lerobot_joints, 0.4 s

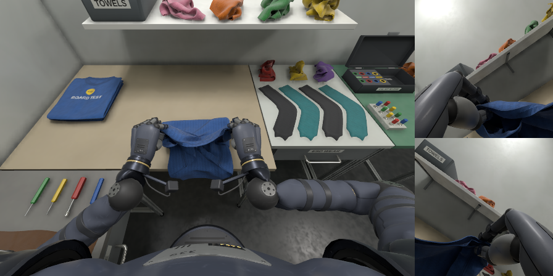R joints 37 43 -83 139 -50 -82 83, 450 -81 197, 82 12 -56, 56 8 83, 0, tips 16 39 125, 22 53 126, 9 52 128, -13 47 121, -28 49 109. L joints -8 39 -33 143 -48 -46 66, 448 140 197, 82 -13 -56, -55 8 -83, 0, tips 15 -37 125, 22 -52 126, 1 -50 126, -12 -47 122, -27 -49 109. Torso joints 696. Base. Head 0 54. Camera 123 0 597, 58 0 -81, 0 -100 0
{"right_j1.pos": 36.7, "right_j2.pos": 43.4, "right_j3.pos": -83.5, "right_j4.pos": 139.5, "right_j5.pos": -50.3, "right_j6.pos": -81.6, "right_j7.pos": 82.8, "right_grip.pos": 0, "right_thumb_x.pos": 16.4, "right_thumb_y.pos": 39.4, "right_thumb_z.pos": 125.2, "right_index_x.pos": 22.3, "right_index_y.pos": 52.9, "right_index_z.pos": 126.4, "right_middle_x.pos": 8.8, "right_middle_y.pos": 51.6, "right_middle_z.pos": 127.5, "right_ring_x.pos": -12.6, "right_ring_y.pos": 47.1, "right_ring_z.pos": 121.5, "right_little_x.pos": -28.1, "right_little_y.pos": 48.7, "right_little_z.pos": 109.5, "left_j1.pos": -8.4, "left_j2.pos": 38.6, "left_j3.pos": -33.4, "left_j4.pos": 142.6, "left_j5.pos": -47.9, "left_j6.pos": -46.5, "left_j7.pos": 66.0, "left_grip.pos": 0, "left_thumb_x.pos": 14.7, "left_thumb_y.pos": -36.7, "left_thumb_z.pos": 125.0, "left_index_x.pos": 21.8, "left_index_y.pos": -51.8, "left_index_z.pos": 126.1, "left_middle_x.pos": 1.4, "left_middle_y.pos": -50.4, "left_middle_z.pos": 125.8, "left_ring_x.pos": -12.3, "left_ring_y.pos": -46.8, "left_ring_z.pos": 121.5, "left_little_x.pos": -27.2, "left_little_y.pos": -48.9, "left_little_z.pos": 109.1, "t1.pos": 696.1, "forward.pos": 0.0, "left.pos": 0.0, "turn_left.pos": 0.0, "pan.pos": -0.1, "tilt.pos": 54.4}

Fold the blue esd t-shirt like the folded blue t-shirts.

{"right_j1.pos": 48.5, "right_j2.pos": 41.3, "right_j3.pos": -73.4, "right_j4.pos": 139.5, "right_j5.pos": -27.8, "right_j6.pos": -81.5, "right_j7.pos": 75.5, "right_grip.pos": 0, "right_thumb_x.pos": 19.6, "right_thumb_y.pos": 76.8, "right_thumb_z.pos": 105.6, "right_index_x.pos": 19.0, "right_index_y.pos": 31.6, "right_index_z.pos": 116.4, "right_middle_x.pos": 4.6, "right_middle_y.pos": 37.4, "right_middle_z.pos": 119.9, "right_ring_x.pos": -12.6, "right_ring_y.pos": 47.5, "right_ring_z.pos": 121.7, "right_little_x.pos": -28.0, "right_little_y.pos": 48.7, "right_little_z.pos": 109.5, "left_j1.pos": 14.3, "left_j2.pos": 39.0, "left_j3.pos": -33.3, "left_j4.pos": 142.4, "left_j5.pos": -20.2, "left_j6.pos": -59.7, "left_j7.pos": 53.1, "left_grip.pos": 0, "left_thumb_x.pos": 19.8, "left_thumb_y.pos": -74.4, "left_thumb_z.pos": 105.4, "left_index_x.pos": 18.5, "left_index_y.pos": -29.1, "left_index_z.pos": 115.2, "left_middle_x.pos": 4.7, "left_middle_y.pos": -39.1, "left_middle_z.pos": 119.9, "left_ring_x.pos": -12.3, "left_ring_y.pos": -47.0, "left_ring_z.pos": 121.4, "left_little_x.pos": -27.6, "left_little_y.pos": -49.6, "left_little_z.pos": 109.1, "t1.pos": 695.6, "forward.pos": 0.1, "left.pos": 0.0, "turn_left.pos": 0.0, "pan.pos": -0.1, "tilt.pos": 54.4}
